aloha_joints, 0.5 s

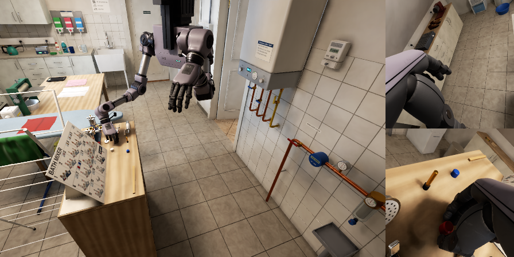R joints 19 4 69 40 -77 -76, 504 -208 16, 0 0 -100, 35 94 0, 25, tips 15 27 124, 22 66 125, 5 66 125, -11 40 66, -27 38 60. L joints 57 26 95 27 -115 3, 593 425 530, 0 0 -100, -100 0 0, 96, tips 15 12 123, 26 -105 124, 5 -106 125, -16 -106 122, -40 -102 103. Torso joints 765. Base. Camera 1106 770 831, -72 -41 -57, -51 86 3
[0.994, 0.461, 1.661, 0.478, -1.999, 0.044, 1.00, 0.015, 0.012, 0.123, 0.026, -0.105, 0.124, 0.005, -0.106, 0.125, -0.016, -0.106, 0.122, -0.040, -0.102, 0.103, 0.326, 0.077, 1.200, 0.698, -1.343, -1.330, 0.26, 0.015, 0.027, 0.124, 0.022, 0.066, 0.125, 0.005, 0.066, 0.125, -0.011, 0.040, 0.066, -0.027, 0.038, 0.060, 0.765, 0.000, 0.000, 0.000]

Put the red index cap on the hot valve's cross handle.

[0.994, 0.461, 1.661, 0.478, -1.999, 0.044, 1.00, 0.015, 0.012, 0.123, 0.026, -0.105, 0.124, 0.005, -0.106, 0.125, -0.016, -0.106, 0.122, -0.040, -0.102, 0.103, 0.326, 0.077, 1.200, 0.698, -1.343, -1.330, 0.11, 0.015, 0.034, 0.124, 0.022, 0.058, 0.125, 0.005, 0.058, 0.125, -0.011, 0.041, 0.066, -0.027, 0.037, 0.059, 0.765, 0.000, 0.000, 0.000]
